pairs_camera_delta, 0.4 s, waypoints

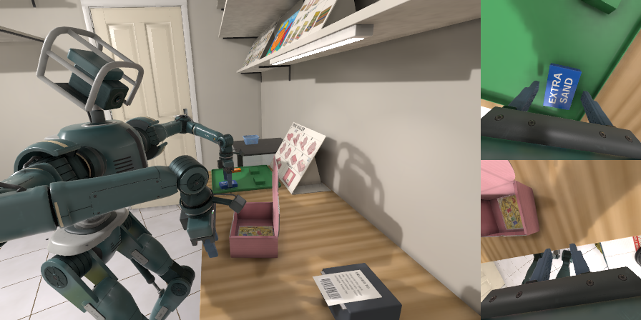R -65 199 568, 16 82 55, 7 55 -83, 35. L -63 107 1219, 4 95 31, 27 29 -92, 81. Base. Camera 500, -5 -95 -30

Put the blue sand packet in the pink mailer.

R: position x=+0 y=+0 z=+0 | L: position x=+0 y=+10 z=+3 rotation rx=+0.0 ry=-0.4 rz=-0.2 grip=-31
